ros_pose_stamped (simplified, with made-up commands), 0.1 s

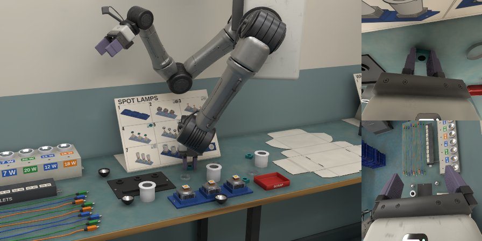R 555 7 493, 63 50 -60, 56 -82 -10, 94. L 261 -115 18, 0 0 -100, -98 -19 0, 27. Base. Camera 168 1526 746, 8 -95 -31, -100 -8 1
right_pose: {position: {x: 0.5547, y: 0.0074, z: 0.4927}, orientation: {x: -0.862, y: -0.241, z: -0.412, w: 0.173}}
right_gripper: {position: 0.0940}
left_pose: {position: {x: 0.2611, y: -0.1151, z: 0.0177}, orientation: {x: 0.771, y: -0.637, z: 0.000, w: 0.001}}
left_gripper: {position: 0.0267}
base: {forward: 0.0000, left: 0.0000, turn_left: 0.000}

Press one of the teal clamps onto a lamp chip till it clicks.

left_pose: {position: {x: 0.2612, y: -0.1151, z: 0.0177}, orientation: {x: 0.772, y: -0.636, z: 0.000, w: 0.001}}
left_gripper: {position: 0.0161}
